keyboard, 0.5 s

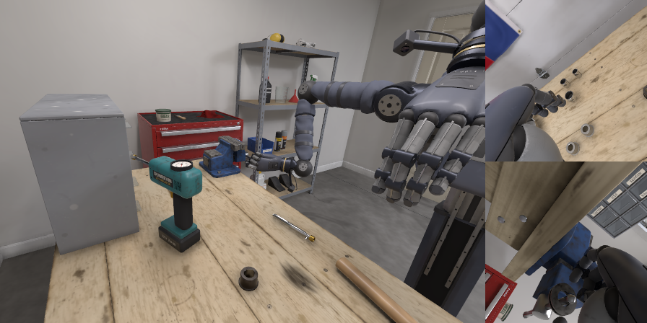R 65 344 921, -55 0 84, -84 0 -55, 29, tips 16 16 107, 16 77 108, 6 44 73, -10 41 64, -21 39 59. L 219 109 261, 0 100 0, 83 0 55, 96, tips 15 12 123, 21 -106 124, 4 -106 125, -13 -107 122, -28 -104 102. Camera 387, 2 36 93, 100 -6 0

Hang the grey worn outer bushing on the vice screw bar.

R> d16 r3 s26 x1 ring 0 -1 1
